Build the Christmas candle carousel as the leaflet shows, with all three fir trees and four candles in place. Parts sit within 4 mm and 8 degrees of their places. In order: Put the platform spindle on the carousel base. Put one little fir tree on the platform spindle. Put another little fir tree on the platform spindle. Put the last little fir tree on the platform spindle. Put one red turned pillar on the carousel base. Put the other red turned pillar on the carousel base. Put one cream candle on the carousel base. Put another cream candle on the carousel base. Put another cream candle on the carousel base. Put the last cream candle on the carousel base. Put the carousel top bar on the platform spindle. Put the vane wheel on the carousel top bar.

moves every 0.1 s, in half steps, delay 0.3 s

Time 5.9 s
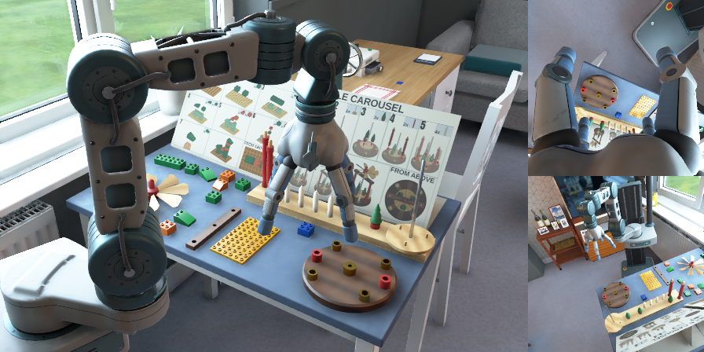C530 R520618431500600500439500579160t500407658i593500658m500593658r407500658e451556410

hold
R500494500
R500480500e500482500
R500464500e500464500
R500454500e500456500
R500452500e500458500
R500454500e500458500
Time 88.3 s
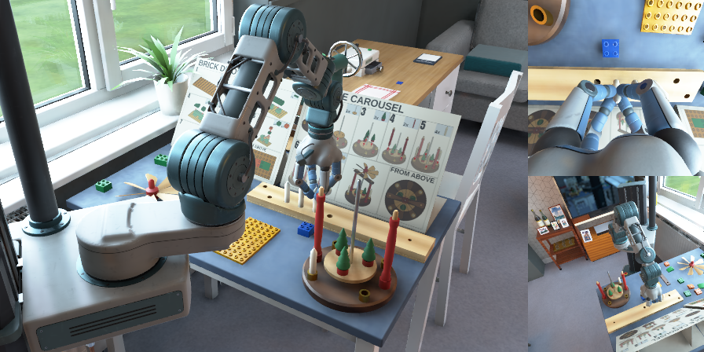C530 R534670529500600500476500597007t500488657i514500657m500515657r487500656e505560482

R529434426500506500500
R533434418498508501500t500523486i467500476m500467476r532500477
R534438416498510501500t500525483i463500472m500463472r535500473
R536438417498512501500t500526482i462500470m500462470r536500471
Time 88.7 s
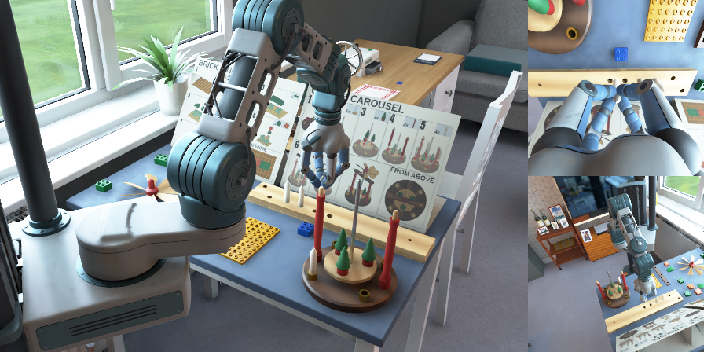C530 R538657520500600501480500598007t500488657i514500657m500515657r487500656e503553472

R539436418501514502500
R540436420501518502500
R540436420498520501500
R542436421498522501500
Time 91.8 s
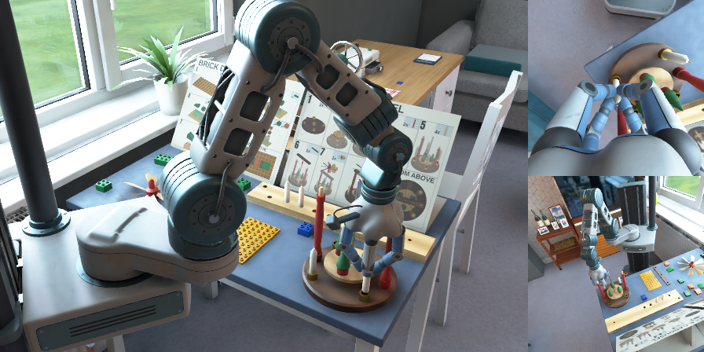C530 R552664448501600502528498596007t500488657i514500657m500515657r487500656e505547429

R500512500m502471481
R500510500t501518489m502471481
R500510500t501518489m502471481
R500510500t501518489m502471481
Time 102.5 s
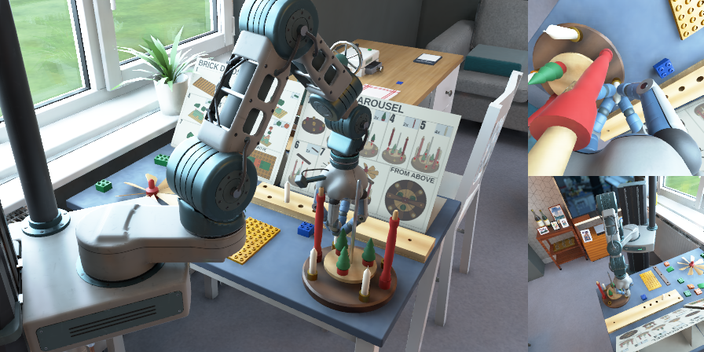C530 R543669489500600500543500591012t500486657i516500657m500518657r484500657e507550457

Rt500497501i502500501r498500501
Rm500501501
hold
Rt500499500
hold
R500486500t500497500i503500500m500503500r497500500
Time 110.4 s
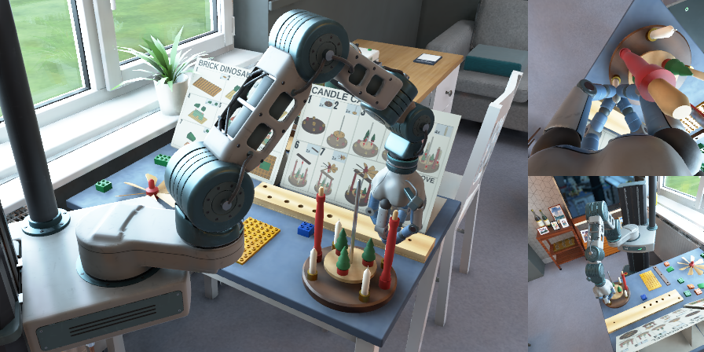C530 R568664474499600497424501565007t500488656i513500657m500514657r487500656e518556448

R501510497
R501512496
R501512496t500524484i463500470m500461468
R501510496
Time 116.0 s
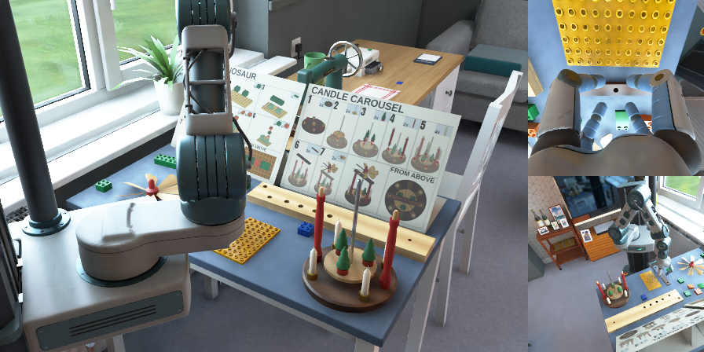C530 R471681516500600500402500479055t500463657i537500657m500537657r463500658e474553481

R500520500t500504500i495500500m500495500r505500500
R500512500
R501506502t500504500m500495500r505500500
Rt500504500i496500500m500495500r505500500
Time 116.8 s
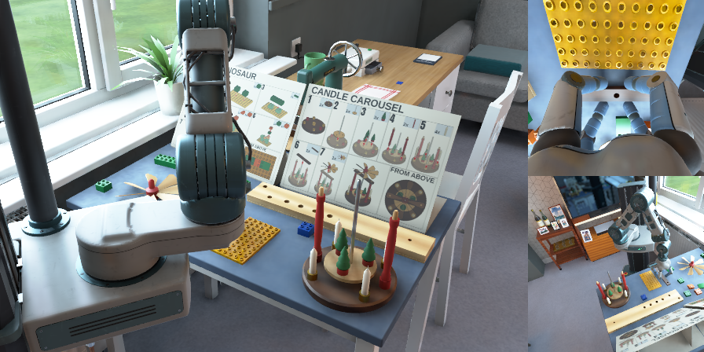C530 R470687517500600500402500479044t500468657i532500657m500531657r468500658e474556486

R501504497t500506497i489500495m500488495r512500495
Rt500510495i483500492m500481491r519500491
Rt500511495m500482492
Rt500510496r516500493
Rm500484494
hold
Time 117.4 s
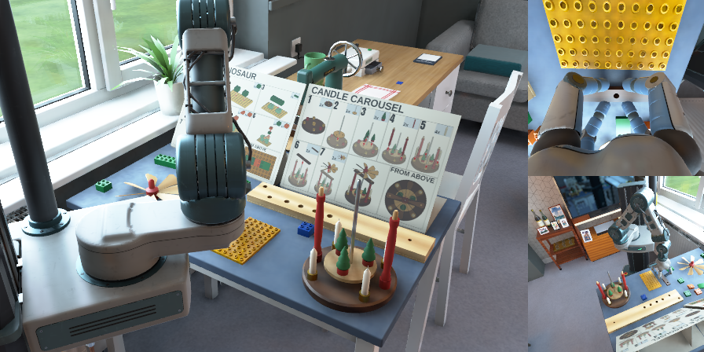C530 R470687516500600500402500479037t500472656i528500656m500528657r472500657e474556486

Rr515500494
R500500500
R500490500
R502476499
R506458498500502500500
R510446493500508500500
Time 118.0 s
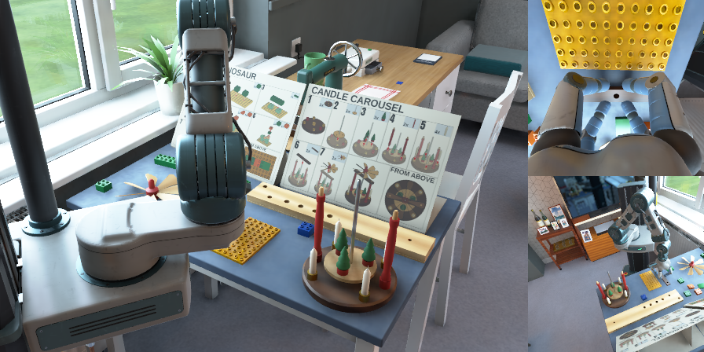C530 R470687516500600500402500479036t500472656i528500656m500527656r473500656e474556486

R525438486500520500500
R541432478500530500500
R551432475498536501500
R551434475498536501500
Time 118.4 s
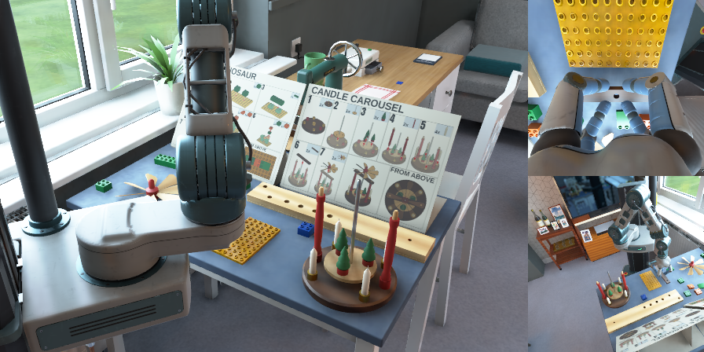C530 R472679516500600500402500482035t500472656i528500656m500526656r474500656e475551479

R552438473497536499500
R554440472499538498500
R555440470500538500500
R559438468500536500500i484499493m501486493r512499494
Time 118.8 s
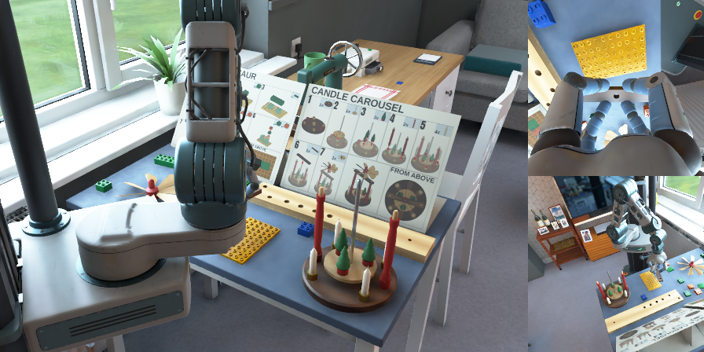C530 R481664511500600500400500506035t500472656i528500656m500526656r474500656e480544463

R562438465498536501500i484499493m501486494r512499495
R564438465498536501500i484499493m501486494r512499495
R566438464500536500500i484499493m501487494r512499495
R569436461500538500500i484499493m502487494r512499495
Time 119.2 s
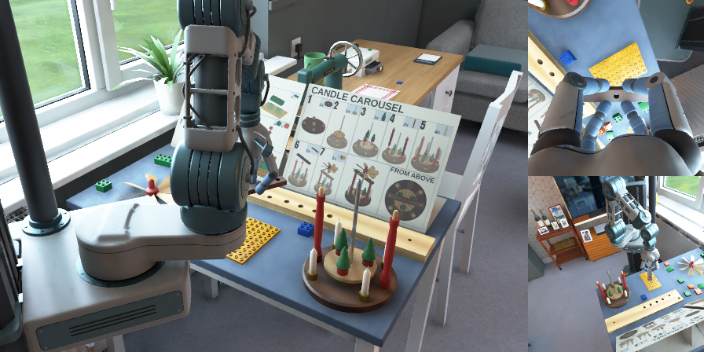C530 R493651504500600501406500533034t500472656i528500656m500526656r475500656e483541448

R571436459497538499500i484499493m502487494r512499495
R573438458497536499500i484499493m502487494r512499495
R573438458500536500500i484499493m502487494r512498495
R575440457500538500500i484498493m502487494r511498495
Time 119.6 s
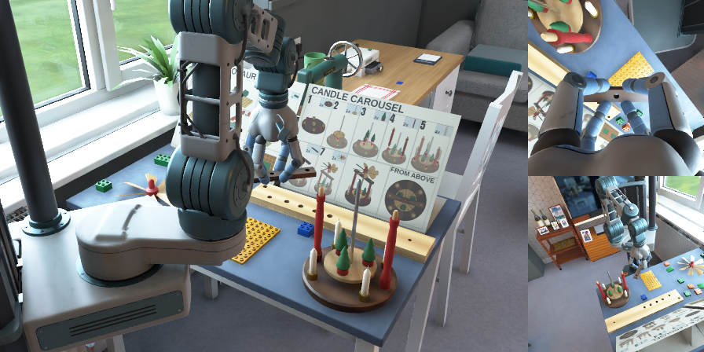C530 R508637496500600501418500558034t500472656i528500656m500526656r475500656e483540436

R575444457500536500500i484498493m502487494r511498495
R573450458498536501500i484498493m502487494r511498495
R573458458497536499500i484498493m502487494r511498495
R571470459499536498500i484498493m502487494r511498495
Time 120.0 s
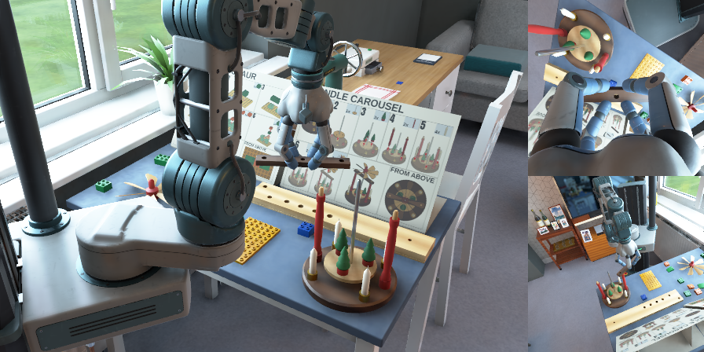C530 R523624487500600501437500578034t500472656i528500656m500525656r475500656e482539430

R568490462499534498500i484498493m503487494r511498495
R560508464500532500500i484498493m503487494r511498495
R542522474500524500500i484498493m503487494r511498496
R524528484499514498500i484498493m503488495r510498496
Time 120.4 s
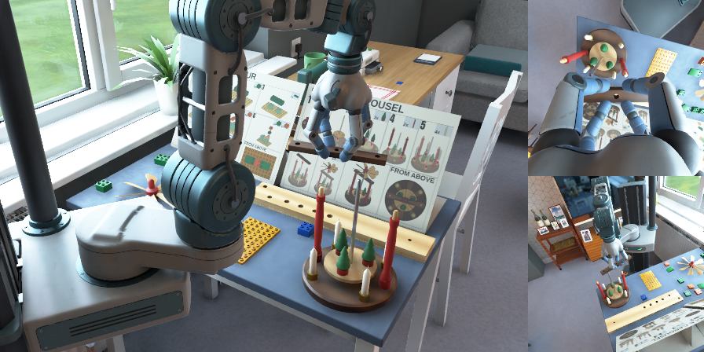C530 R539614478500600500461500592033t500473656i527500656m500525656r475500656e485540430

R511522494499506498500i484498493m503488495r510498496
R504512499i484498493m503488495r511498496
R502506499i484498493m503487495r511498496
Ri484498493m503487495r511498496
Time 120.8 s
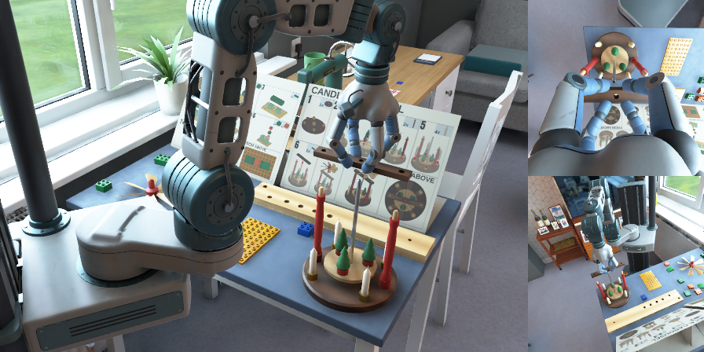C530 R548618472500600500478500598033t500473656i527500656m500525656r475500656e490541431

R498502501t500509496i483498493m503487494r511498495
Ri483498493m503487494r511498495
Ri483498493m503487494r511498495
Ri484498493m503487494r511498495
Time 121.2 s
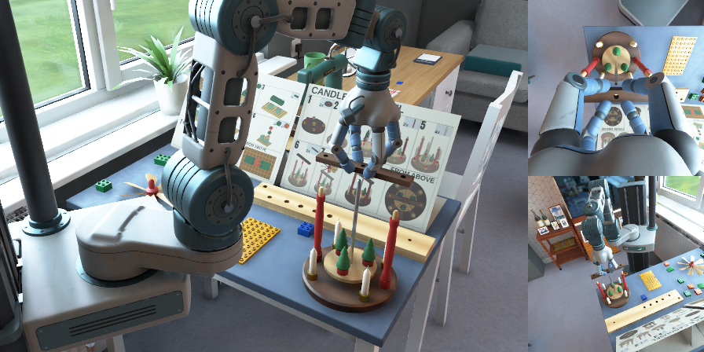C530 R549620471500600500479500598033t500473656i527500656m500525656r475500656e490541432

Ri484498493m503487494r511498495
R496502495t500509497i484498493m503487494r511498495
R493504490i484498493m503486494r511498495
R492506488i484498493m503486494r512498495
R495504491i484498493m503486494r512497495
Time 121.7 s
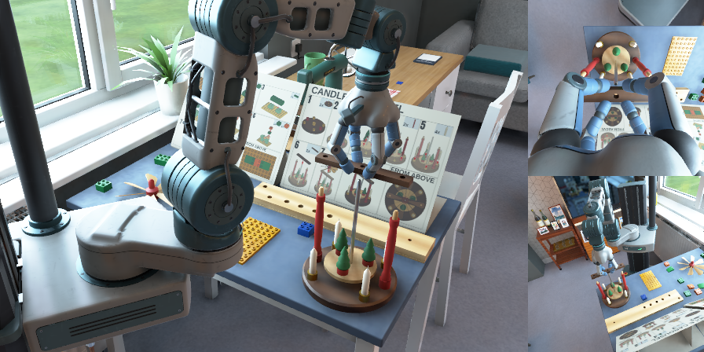C530 R549620471500600500478500598034t500473656i528500656m500526656r474500656e490541432

R496506495i483497493m503486494r512497495
R499506496i483497493m503486494r512497495
R499510498i483497493m503486494r512497495
R500516500i483497493m504486494r512497495
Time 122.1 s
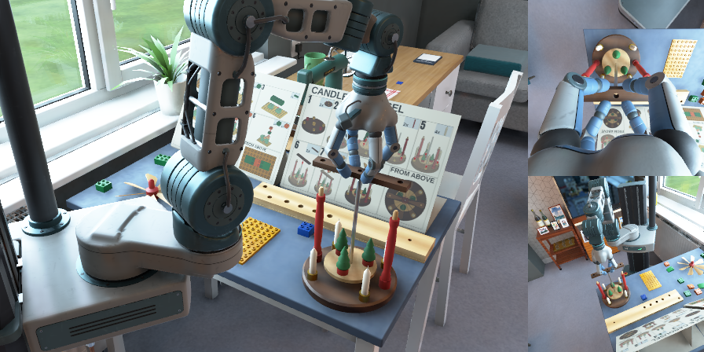C530 R547621469500600500478500598035t500472656i528500656m500527656r473500657e489540430

R500524500i483497493m504486494r512497495
R500530500i483497493m504486494r512497495
R500530500i483497493m504486494r512497495
R500528500i483497493m504486494r512497495
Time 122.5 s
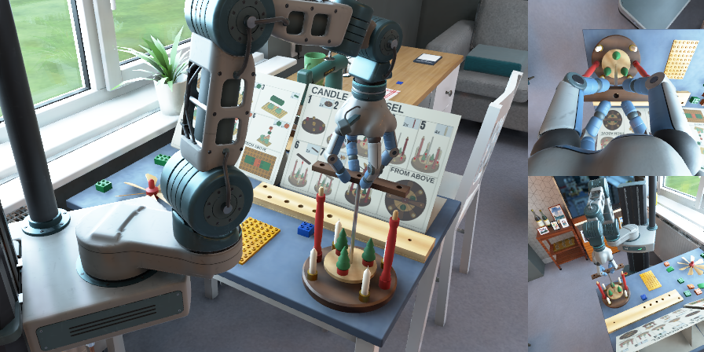C530 R547624469500600500478500598035t500472656i528500656m500526656r473500657e489541430

R500524500i483497493m504487494r512497495
R500518500i483497493m504487494r512497495
Ri483497493m504487494r512497495
R500502500i483497493m504487494r512497495
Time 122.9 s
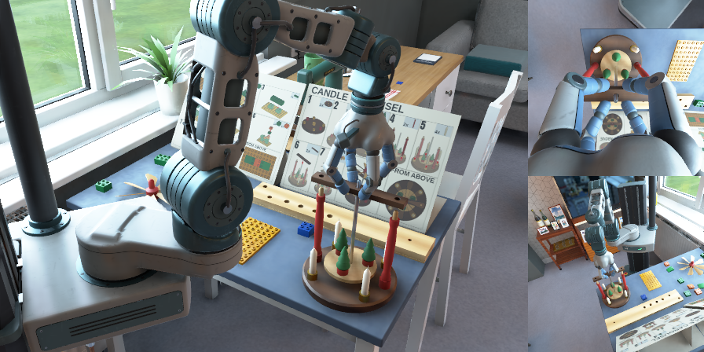C530 R547631469500600500478500598035t500472656i528500656m500526656r473500657e491541431

Ri483497493m504487494r512497495
Ri483497493m504487494r512497495
Ri483497492m504487494r512497495
R499504498i483497492m504487494r512497495
R499508498i483497492m504487494r512497495
R500510500i483497493m504487494r512497495
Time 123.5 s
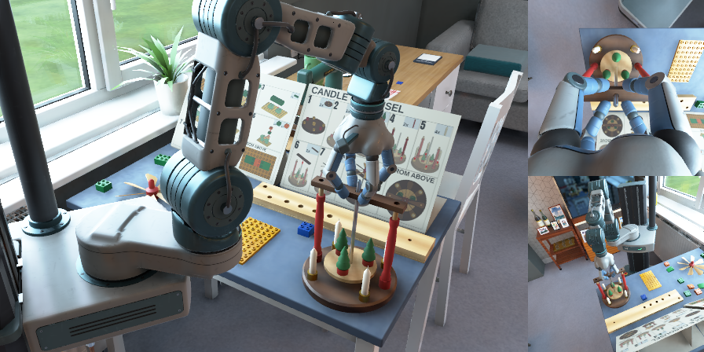C530 R547633469500600500478500598035t500472656i528500656m500527656r473500657e492541431

R498510501i483497493m504487495r511497496
R498512501i483497493m504487495r511497496
R500512500i483497493m504487495r511497496
R500510500i483497493m504487494r512497495
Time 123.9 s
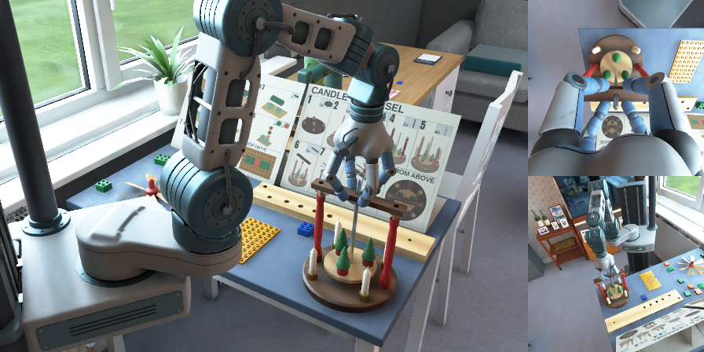C530 R547634469500600500478500598035t500472656i528500656m500527656r473500657e492541431

R500508500i483497493m504487494r512497495
R500510500i483497493m504487494r512497495
R500510500i483497493m504487495r511497495
R500508500i483497493m504487495r511497496
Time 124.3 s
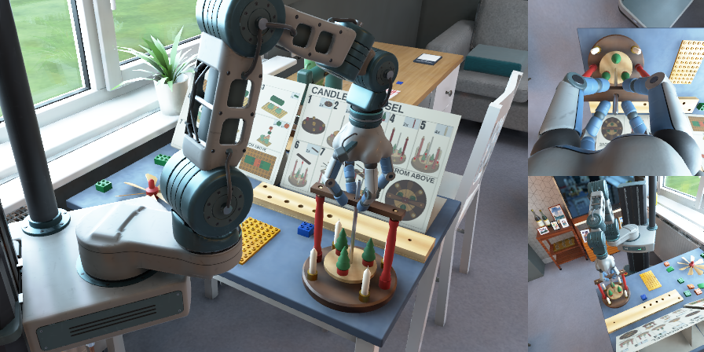C530 R547637469500600500478500598036t500472656i528500656m500527656r473500657e493542432

Rt500507497i487497495m503490496r509497497
Rt500503499i496499499m501497499r503499499
Rt500499500i501500500m500501500r499500500
Rt500497500i503500500m500503500r497500500
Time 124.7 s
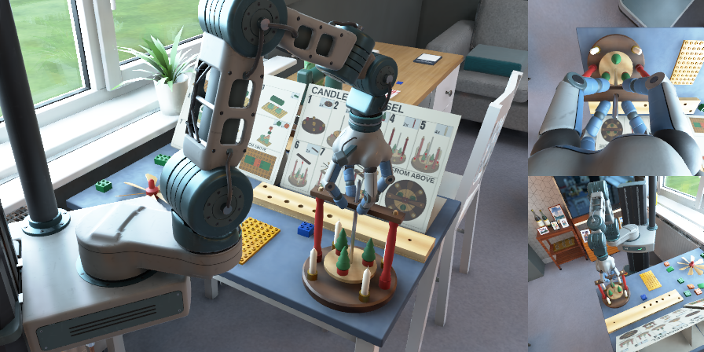C530 R547639469500600500478500598036t500472656i528500656m500527657r473500657e493542432

Rt500495500i505500500m500504500r496500500
hold
hold
Rt500501500i500500499
Rt500501500i499500500
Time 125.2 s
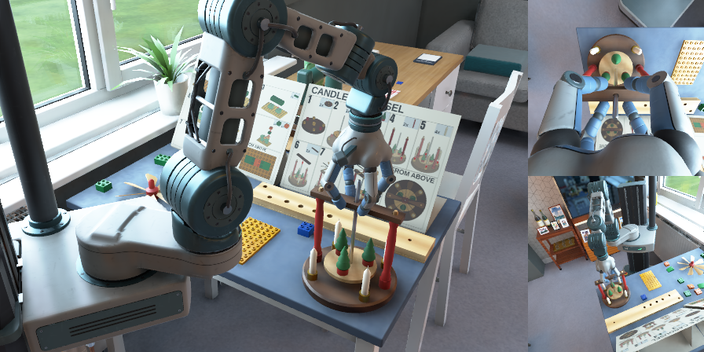C530 R547639469500600500478500598044t500468657i532500657m500531657r469500657e493542432

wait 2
R500468500
R500434500
R498426501t500499500i501500500m500502500r498500500
R493438504t500504501i497500501m500496501r504500501
R476458516t500508501
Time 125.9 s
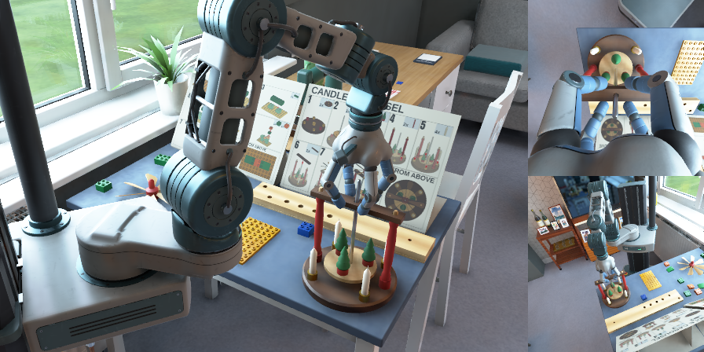C530 R547636469500600500478500598045t500467656i533500657m500532657r468500657e493541432

R453476532t500503500i496500500m500496500r505500500e479498492
R431496547t500505500i495500500m500494500r506500500
R418510558i495500500
R411518564t500501500i498500499m500498499r502500499
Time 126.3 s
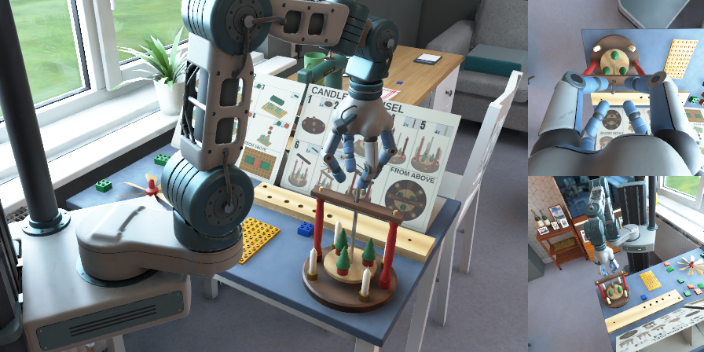C530 R545623470501600500478500598040t500471657i531500658m500530658r470500658e487540430

R409522563t500505498i492500497m500492497r509500497
R411524562t500501500i498500500m500499500r501500500
R411528562t500500501
R411530562
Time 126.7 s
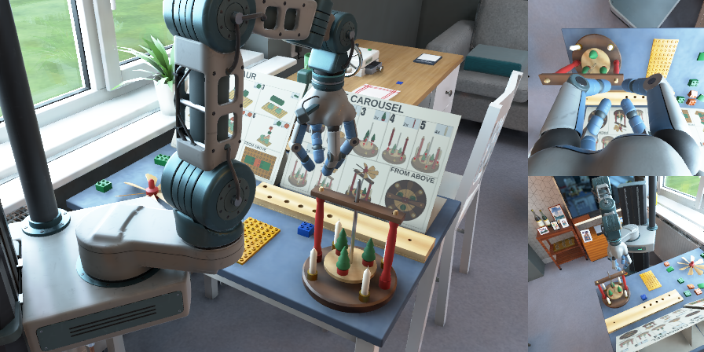C530 R528624482501600500479500598031t500475657i526500657m500525658r475500658e482540430

R412530560
R412532560r499500500
R413534562m500501500
R414536561
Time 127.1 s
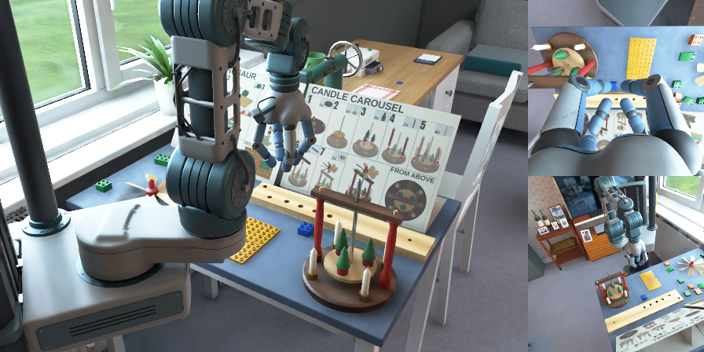C530 R509630495501600500479501598029t500476658i524500657m500523657r477500657e480540434

R414536561
R414536559
R414536559
R414538559
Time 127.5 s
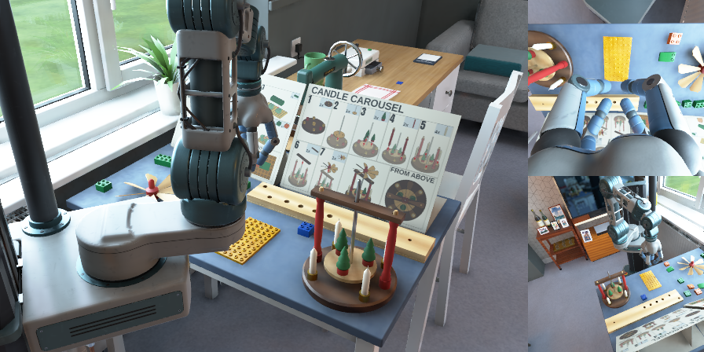C530 R490638509501600499479501598030t500475658i524500657m500524657r476500657e480540445

R414538559
R414538559
R416538558
R416540558
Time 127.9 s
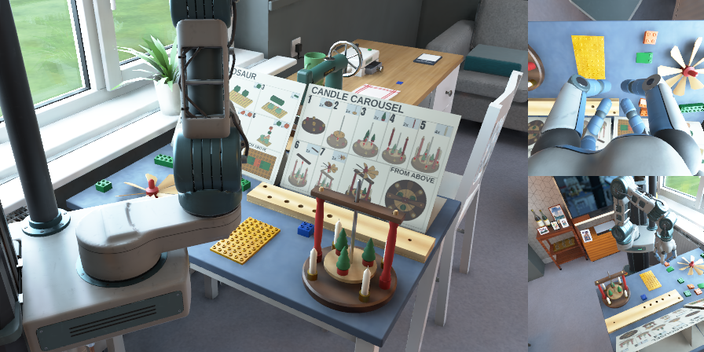C530 R471646521501600499479501598030t500475658i524500657m500525657r476500657e476541462

R414540559
R414540559
R416540558
R418542558e446538568
